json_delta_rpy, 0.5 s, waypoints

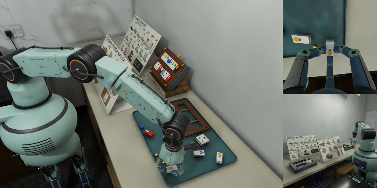R -480 -488 50, 1 0 -100, -81 58 -1, 21, tips 0 -19 146, 16 10 145, -15 9 145. Base. Camera -855 -244 792, 73 -25 -64, -32 -95 0

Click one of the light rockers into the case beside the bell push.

{"arm": {"position": {"x": 108.2, "y": -29.4, "z": 55.5}, "rotation": {"roll": -0.2, "pitch": 0.2, "yaw": 14.8}, "grip": 0.04, "thumb": {"thumb_x": 0.0, "thumb_y": 11.4, "thumb_z": -5.2}, "index": {"index_x": -12.0, "index_y": -10.0, "index_z": -7.0}, "middle": {"middle_x": 12.6, "middle_y": -7.4, "middle_z": -6.8}}, "base": {"forward": 0.2, "left": -0.1, "turn_left": 0.0}}
